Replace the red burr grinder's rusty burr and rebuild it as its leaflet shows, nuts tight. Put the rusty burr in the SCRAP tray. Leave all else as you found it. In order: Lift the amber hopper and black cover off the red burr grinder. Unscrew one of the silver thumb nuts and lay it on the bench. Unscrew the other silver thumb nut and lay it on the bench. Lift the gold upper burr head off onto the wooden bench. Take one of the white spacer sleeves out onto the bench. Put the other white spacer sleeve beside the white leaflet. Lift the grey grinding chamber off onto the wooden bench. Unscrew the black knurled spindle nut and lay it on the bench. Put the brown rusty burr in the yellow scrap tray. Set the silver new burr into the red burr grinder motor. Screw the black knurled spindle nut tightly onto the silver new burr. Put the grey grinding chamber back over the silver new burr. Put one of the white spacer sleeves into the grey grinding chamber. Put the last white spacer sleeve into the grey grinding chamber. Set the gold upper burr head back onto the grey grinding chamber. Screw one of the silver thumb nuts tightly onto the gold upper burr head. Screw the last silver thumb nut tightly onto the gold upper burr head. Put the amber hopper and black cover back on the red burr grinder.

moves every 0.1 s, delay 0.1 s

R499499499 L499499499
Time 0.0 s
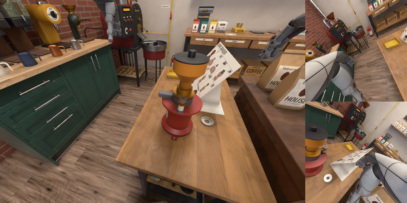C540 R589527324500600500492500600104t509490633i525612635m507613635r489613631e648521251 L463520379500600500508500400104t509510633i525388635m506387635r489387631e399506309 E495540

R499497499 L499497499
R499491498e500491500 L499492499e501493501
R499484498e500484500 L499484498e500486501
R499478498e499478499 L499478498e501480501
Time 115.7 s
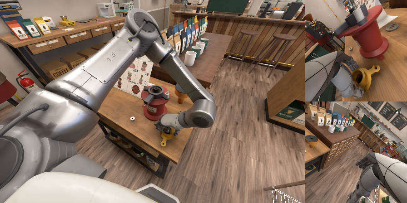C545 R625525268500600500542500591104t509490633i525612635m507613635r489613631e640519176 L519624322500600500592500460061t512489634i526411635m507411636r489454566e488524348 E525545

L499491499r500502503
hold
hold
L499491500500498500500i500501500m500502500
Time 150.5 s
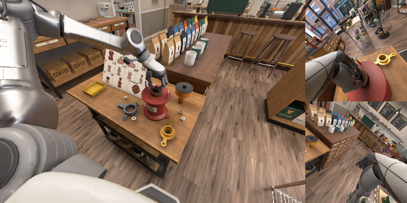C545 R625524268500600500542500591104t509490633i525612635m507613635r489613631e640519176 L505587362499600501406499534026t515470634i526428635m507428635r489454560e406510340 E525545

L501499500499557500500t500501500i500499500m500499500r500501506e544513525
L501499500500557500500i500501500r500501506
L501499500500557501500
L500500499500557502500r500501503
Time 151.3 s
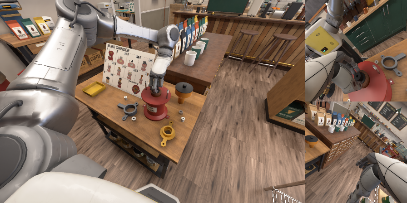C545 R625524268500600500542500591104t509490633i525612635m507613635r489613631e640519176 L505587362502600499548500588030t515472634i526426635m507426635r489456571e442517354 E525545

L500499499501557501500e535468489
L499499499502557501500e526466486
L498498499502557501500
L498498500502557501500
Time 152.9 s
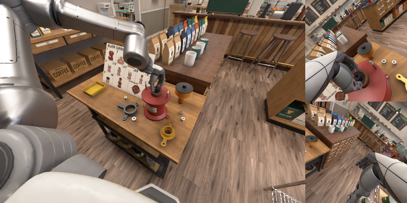C545 R625525268500600500542500591104t509490633i525612635m507613635r489613631e640519176 L505588361497600500432498427030t515472634i526426635m507426635r489456571e409505338 E525545

L499502501500514497500
hold
hold
hold
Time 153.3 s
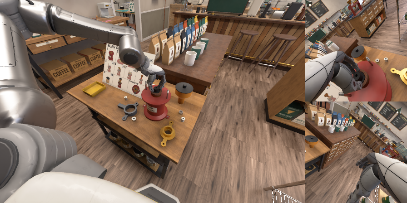C545 R625525268500600500542500591104t509490633i525612635m507613635r489613631e640519176 L505589362499600501419500442030t515472634i526426635m507426635r489456571e403509337 E525545

hold
hold
L500499499
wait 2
L499499499
hold
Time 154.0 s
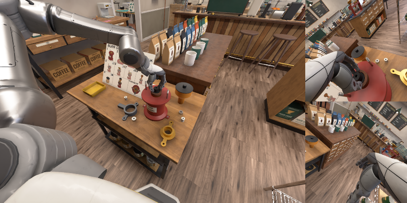C545 R625525268500600500542500591104t509490633i525612635m507613635r489613631e640519176 L505588361500600500419500441030t515472634i526426635m507426635r489456571e403509337 E525545

Li499501500m500502500
Lt501496500i499505500m500505500
Li500505500m500505500
Lt501496500i500505500m500505500
Lt500497500i500505500m500505500
Lt500501500i500505500m500502500
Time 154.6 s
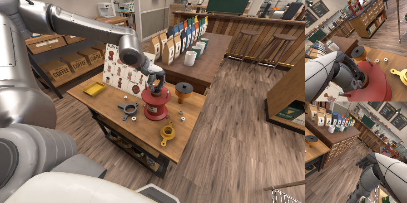C545 R625525268500600500542500591104t509490633i525612635m507613635r489613631e640519176 L505588361500600500419500441022t515469634i526432635m507431636r489456571e403509337 E525545

Lt500496499i500503499m500503499
Lt502482495i499508497m499509496r500500498
Lt503470489i497513495m499514493r500500497
Lt503471489r500500497
L499499499500498500500t503471489i497515495m500514494r500500497
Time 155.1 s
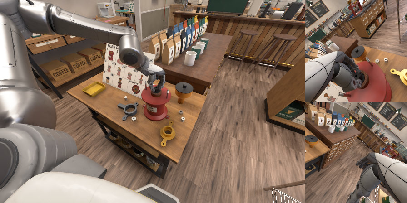C545 R625525268500600500542500591104t509490633i525612635m507613635r489613631e640519176 L505588361500600500419500441017t516467634i526434635m506434635r489456569e403509337 E525545

L499499498500487500500t503472490r500500497
L499500498500474500500t503472489r500500497
L500500498500460500500t503469487i498517493m499516492r500499497e529491512
L500499498500448501500t503468486i497518493m499517492r500499497
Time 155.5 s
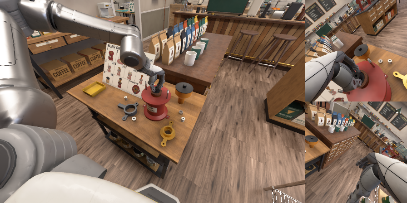C545 R625525268500600500542500591104t509490633i525612635m507613635r489613631e640519176 L505588361500600500438500422016t516466634i525434636m507433635r489456565e409506339 E525545

L500499499500443501500t503468487r500499497
L501499499500443501500t503468486r500499497
L500499499500442501500t503468486e564492514
L500499499501442501500t503468486r500499498e562493509
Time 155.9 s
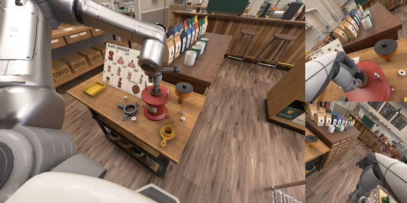C545 R625525268500600500542500591104t509490633i525612635m507613635r489613631e640519176 L505588362501600499507499400016t516466634i525434635m507433635r489455562e426503345 E525545

L500499499501443502500t503468486r500499499
L500499499500442501500t503468486e543509508
L500500499499442500500t503468486e534509506
L499500499499443500500t503468486e528505503
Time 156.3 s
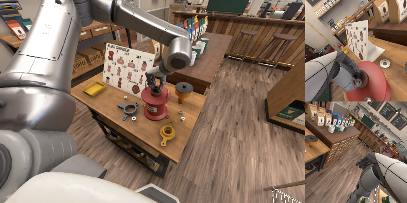C545 R625524268500600500542500591104t509490633i525612635m507613635r489613631e640519176 L505588362500600500581500441016t516466634i525434635m507433635r489454560e448503348 E525545

L499499499500443500500t503468487e521504501
L500499500500443500500t503468486
L499499500499443500500t502468487e498516507
L499499500499443499500t502469487
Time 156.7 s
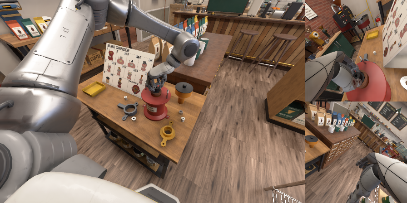C545 R625524268500600500542500591104t509490633i525612635m507613635r489613631e640519176 L505588362500600501597500524016t516466634i525433636m507433635r489454560e455506349 E525545

L499499500500443499500t502468487
L499499499500443499500t502469487
L498499499500444499500t502469487
L498499500500444499500t502468487
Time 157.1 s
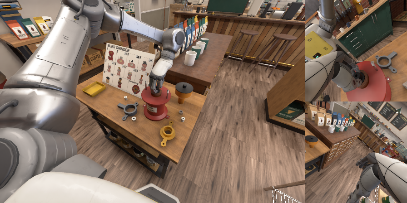C545 R625524268500600500542500591104t509490633i525612635m507613635r489613631e640519176 L505588362499600500534500594016t516466634i525433636m507433635r489454560e443512352 E525545

L498499499500443499500t502468487
L498499499501443499500t502468487
L498499499501443499500t502468486e451493483
L498499499500443498500t502468486
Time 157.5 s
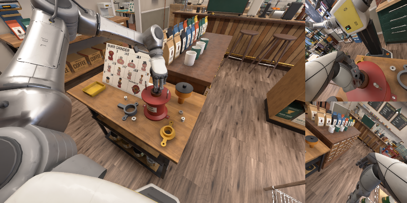C545 R625524268500600500542500591104t509490633i525612635m507613635r489613631e640519176 L505588362499600500461499592016t516466634i525434636m507433635r489454560e427512349 E525545

L498499499501443498500t502468486
L498499499501444499500t502468486
L499499499501452499500t502468486e475489481
L499499499501464499500t502468487e484493488
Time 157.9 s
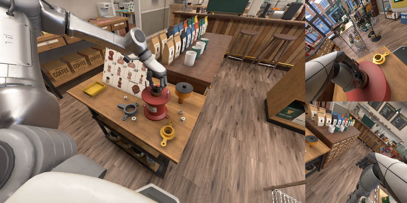C545 R625524268500600500542500591104t509490633i525612635m507613635r489613631e640519176 L505588362499600500402499521016t516466634i525434636m507433635r489454560e407506338 E525545

L499499499500480499500t502468486
L499499499500493499500t502468486
Lt502468486
Lt501468486
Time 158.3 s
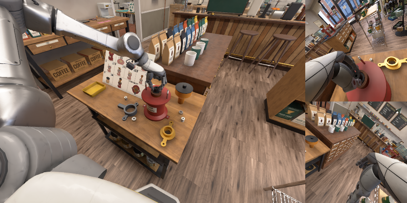C545 R625525268500600500542500591104t509490633i525612635m507613635r489613631e640519176 L505588362500600500400500495016t516466634i525434635m507434635r489454560e405505336 E525545

Lt501474490i498514495m499514494
Lt500490497i499506498m500505498
L499499499500501500500t500501500i500499500m501500500
Lm500499500
L499499499500502500500i500499500
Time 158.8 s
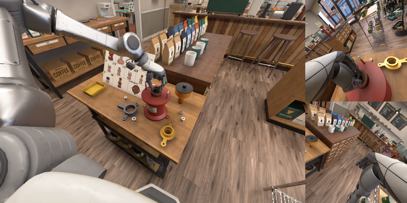C545 R625525268500600500542500591104t509490633i525612635m507613635r489613631e640519176 L505588362500600500400500496020t516468634i526432636m507432636r489454560e405505336 E525545

L499498499500512500500t500500499m500499500
L499496499500525500500t500502500i499498500m500498500
L499496500500540500500t499505500i499494500m500494500r500501503
L499496500500551500500t499505500m500494499r500502506
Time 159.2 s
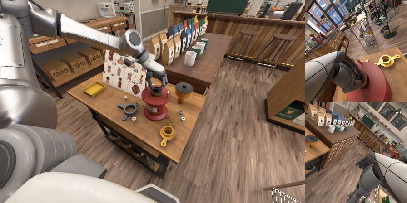C545 R625525268500600500542500591104t509490633i525612635m507613635r489613631e640519176 L505587361500600500403500522024t515470634i525430636m507430636r489454560e405509338 E525545

L500498500500556500500t500503500i501497499m500497499r500503507
L500499500500558500500t500500501i501500500r500502507
L500499500500557501500m500501500e553507521
L501499499500557501500t500499500r500500503
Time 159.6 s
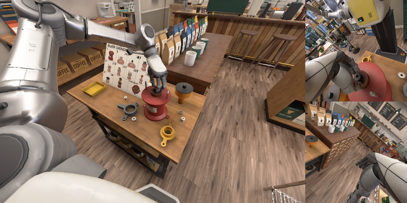C545 R625525268500600500542500591104t509490633i525612635m507613635r489613631e640519176 L504586362501600500462500592031t515473634i526426636m507426635r489457569e424517350 E525545

L501499499500557502500
L500499499501557502500r500500501
L500499499501558501500e546494504
L500499499501557501500
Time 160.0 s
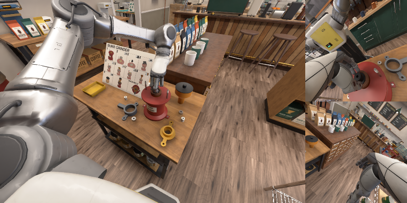C545 R625524268500600500542500591104t509490633i525612635m507613635r489613631e640519176 L505586362502600499546500589030t515472634i526427636m507426635r489457571e443517353 E525545

L500499499502557502500e536479494
L500499499502557502500e533466487
L499499499502557501500e522468487
L498499499501557501500
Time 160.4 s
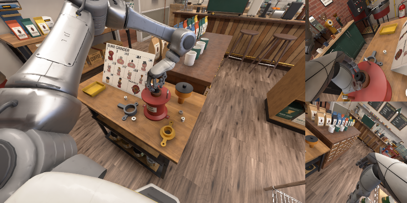C545 R625524268500600500542500591104t509490633i525612635m507613635r489613631e640519176 L505586361501600499595499533030t515472634i526427636m507426635r489457571e453509351 E525545

L498499499501557501500
L498499500501557500500e489482491
L498498500501558499500
L498498499502558500500
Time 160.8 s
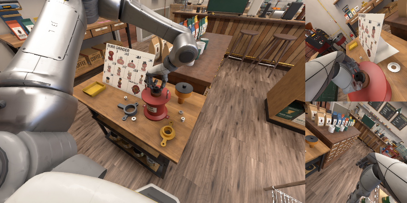C545 R625525268500600500542500591104t509490633i525612635m507613635r489613631e640519176 L505587361500600498580499440030t515472634i526427636m507426635r489457571e449499346 E525545

L499498499502557500500
L499499499501557499500
L498499499500557499500
L497499499500557499500
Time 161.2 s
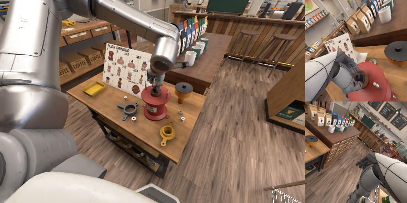C545 R625525268499600500542500591104t509490633i525612635m507613635r489613631e640519176 L505587361499600499517499401030t515472634i526427636m507426635r489457571e435498344 E525545

L497499499500557498500
L498499499500556498500e444518484
L498501499500547498500
L498504500500537498500
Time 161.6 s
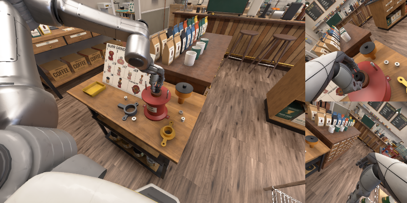C545 R625525268500600500542500591104t509490633i525612635m507613635r489613631e640519176 L505587361498600500438498421030t515472634i526427636m507426635r489457571e411504339 E525545

L499504501500523497500
hold
hold
hold
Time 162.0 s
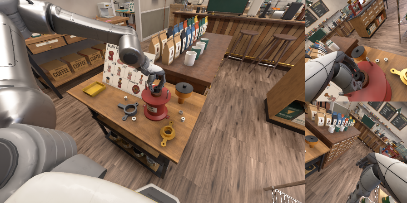C545 R625525268500600500542500591104t509490633i525612635m507613635r489613631e640519176 L505588361500600500419500441030t515472634i526427636m507426635r489457571e403509337 E525545

L499499499500500500500i500502499
Lt501496500i500506499m500504500
Li500505500
Lt501496500i500504500m500505500
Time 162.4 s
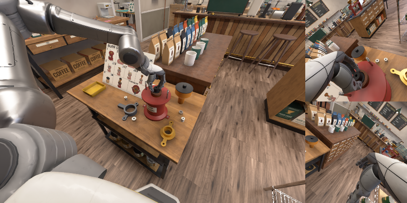C545 R625525268500600500542500591104t509490633i525612635m507613635r489613631e640519176 L505588361500600500419500441025t515470634i526430635m507428635r489457571e403509337 E525545

Lt500497500i500499500m500505500
Lt500497500m500505500
Li499502499m500501499
Lt501485496i499509498m500507497r500499498
Lt503473490i498515496m499513494r500500497
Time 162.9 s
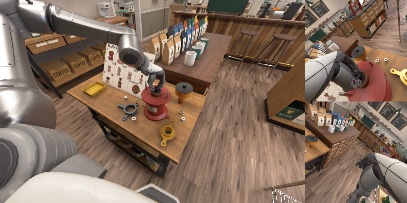C545 R625525268500600500542500591104t509490633i525612635m507613635r489613631e640519176 L505588361500600500419500441020t516468634i525431635m507432635r489457571e403509337 E525545

Lt502474490r500500497
L499499499500499500500t502477491r500500497
L499500498500489500500t502477492r500500497
L500500498500475500500t502478492m500512495r500500497
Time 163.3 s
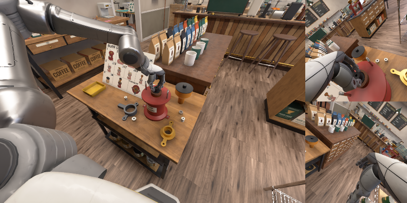C545 R625525268500600500542500591104t509490633i525612635m507613635r489613631e640519176 L505588361500600500421500439017t516465634i526433635m506433635r489456567e403509337 E525545

L500500498500461500500t502474490i498514495m500513494r500499497e528490511
L500499499500449501500t503471488i497516494m500515493r500499497
L501499499500444501500t503468486i497517493m500517492r500499497
L501499499501442501500t503468486i497517494
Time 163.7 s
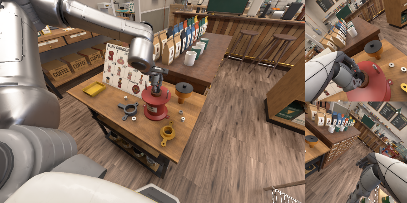C545 R625525268500600500542500591104t509490633i525612635m507613635r489613631e640519176 L505588361501600499483499402016t516466634i526433635m507433635r489455562e420503343 E525545

L501499499501442501500t503468486m499516493r500499498
L501499499500442501500t503468486e562494510
L500499500500443501500t503468486r500498499
L500499500500443502500t503468486
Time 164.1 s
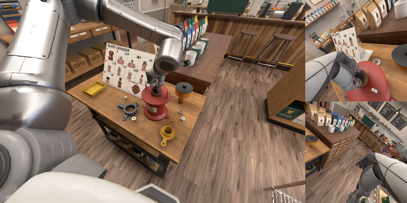C545 R625525268500600500542500591104t509490633i525612635m507613635r489613631e640519176 L505588361501600499556499417016t516465634i527434635m506433635r489454561e438501347 E525545

L500500500500442501500t503468486e536510507
L499500500500442501500t503468486e530504502
L499499500500442500500t503468486e522502500
L499499500500442500500t503468486i496517494
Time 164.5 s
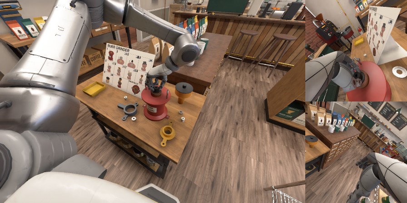C545 R625525268500600500542500591104t509490633i525612635m507613635r489613631e640519176 L505588361500600500600500500016t516465634i527433635m506433635r489453560e455504349 E525545

L498500500499443500500t503468486e499515507
L498500500499443499500t503469486i496518493
L498499500500443499500t503468486
L498499499500443499500t503468486
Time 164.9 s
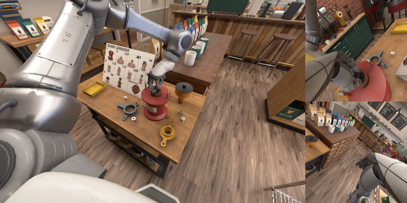C545 R625525268500600500542500591104t509490633i525612635m507613635r489613631e640519176 L505588362500600500573500569016t516465634i526433635m506433635r489453560e453508351 E525545

L498500499500443499500t502468486
L498499499500442499500t502468486
L498499499500443498500t502468486
L498499499500443498500t502468486
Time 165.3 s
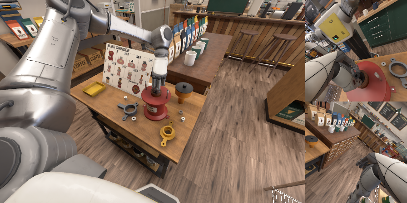C545 R625524268500600500542500591104t509490633i525612635m507613635r489613631e640519176 L505588362499600501483499599016t516466634i526433635m506433635r489453560e433512350 E525545

L498499499500443498500t502468486e451495484
L498499499500443499500t502468486
L498499498500442499500t502468486
L498500498501443499500t502468486
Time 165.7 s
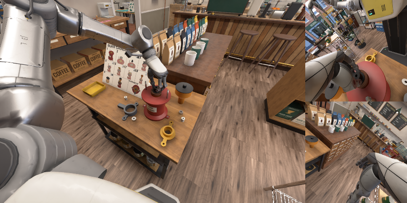C545 R625524268500600500542500591104t509490633i525612635m507613635r489613631e640519176 L505588362498600500414499551016t516466634i526433635m506434635r489453560e413508342 E525545

L498499498501451498500t502468486e472490480
L499499498501462498500t502468486e482494487
L499499499501478499500t502468486
L499499499501492499500t502468486
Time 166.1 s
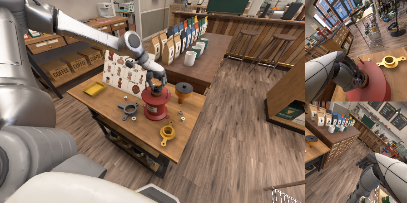C545 R625525268500600500542500591104t509490633i525612635m507613635r489613631e640519176 L505588362500600500400500496016t516465634i526433635m506433635r489453560e405504336 E525545

Lt501470487i497517494m500515493
Lt500477492i498513496m501511496
Lt500481493i498511496m500509496
Lt500492498i499505499m500504499
L499499499500501500500t500500499i499500500m499500500
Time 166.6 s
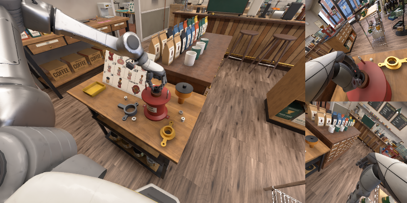C545 R625525268500600500542500591104t509490633i525612635m507613635r489613631e640519176 L505588362500600500400500495017t516466634i526433635m506433635r489453560e405504336 E525545

Lt500501500i500499500
L499500499500501500500m500500499
L499498499500511500500i500499499m500499499
L499496499500524501500t500501500i500498500m500498500
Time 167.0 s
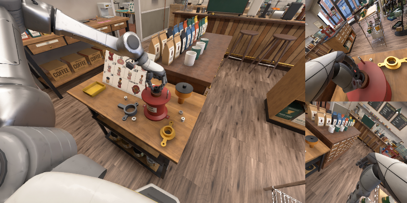C545 R625525268500600500542500591104t509490633i525612635m507613635r489613631e640519176 L505588361500600500400500498021t515468634i526431635m506432635r489453560e405505336 E525545

L499496500500538501500t499505500i500495500m500494500r500501502
L499496500500550500500m501494500r500503506
L500497500499556499500m501496500r500503507
L500499500499558500500t500501500m501500500r500502507
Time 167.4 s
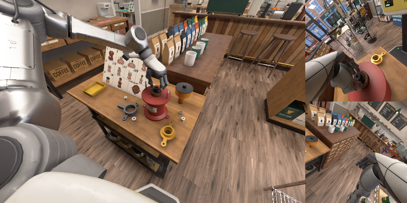C545 R625525268500600500542500591104t509490633i525612635m507613635r489613631e640519176 L504586362500600501425500566031t515473634i526426635m506425635r489456566e414515345 E525545

L500500500500557501500r500501505
L501500499500557501500t500499500e555505518
L501499499500557501500r500500502
L500499499501557502500
